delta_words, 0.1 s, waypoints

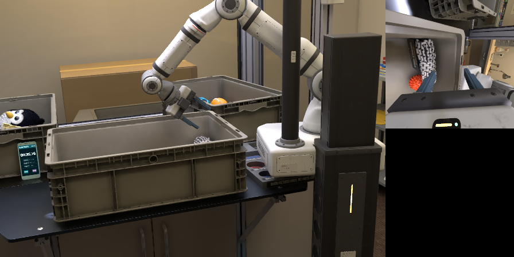R 12 426 1593, 74 64 20, 58 -76 28, 70. Base. Camera 626, -1 28 96, 100 5 0

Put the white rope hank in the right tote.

R left 12 down 41 near 44 tipaway 5 cw 3 tipright 3 B500500500
